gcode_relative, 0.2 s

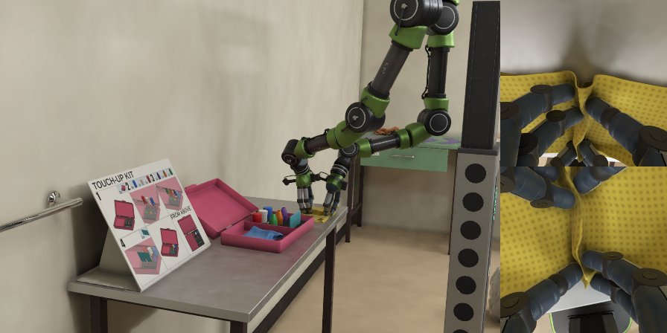R 397 -6 869, 21 -4 -98, -3 -100 4, 1, tips 0 -9 146, 12 7 148, -12 12 146. L 474 -6 869, -20 5 -98, 0 -100 -5, 4, tips 0 10 146, 12 -16 146, -12 -6 148. Base. Camera -263 2126 1418, 41 -89 -17, -91 -42 2

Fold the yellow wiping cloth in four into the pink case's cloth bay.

T1 G91 G1 X0.0 Y0.0 Z0.0 A0.0 B0.0 C0.0 S0.0
T1 M100 (thumb) 0.0 16.7 -10.7
T1 M100 (index) 0.0 -14.2 -7.2
T1 M100 (middle) 0.0 -13.1 -6.3
T2 G91 G1 X0.0 Y0.0 Z0.0 A0.0 B0.0 C0.0 S0.0
T2 M100 (thumb) 0.0 -17.8 -9.1
T2 M100 (index) 0.0 14.1 -6.0
T2 M100 (middle) 0.0 14.0 -7.7
